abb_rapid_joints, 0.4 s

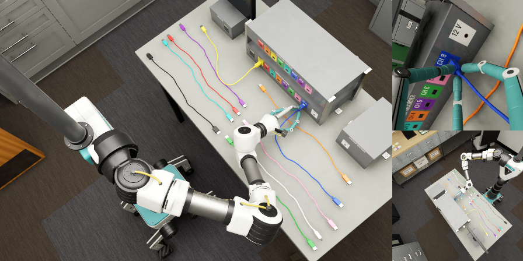R joints 71 56 -117 110 -20 -58 -62, 671 -238 47, 90 -1 -43, -43 2 -90, 13, tips 0 -12 199, 12 7 199, -12 7 199. Torso joints 395. Base. Camera 144 -611 1428, 11 38 -92, 79 -60 -15
MoveAbsJ [70.9,56.3,-117.2,110.2,-20.2,-58.1,-62.3], vmax, fine, tool0;
g_MoveTo 13.3;
Set_thumb [0.0,-11.8,198.6];
Set_index [12.2,6.7,198.5];
Set_middle [-11.6,6.8,198.6];
Set_torso [395.2];
Set_base [0.0,0.0,0.0];

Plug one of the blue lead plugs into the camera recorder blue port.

MoveAbsJ [67.6,55.9,-117.0,108.5,-28.2,-60.7,-58.5], vmax, fine, tool0;
g_MoveTo 15.3;
Set_thumb [0.0,-13.2,199.5];
Set_index [11.6,6.8,199.5];
Set_middle [-11.9,6.7,199.6];
Set_base [-0.1,0.0,0.0];
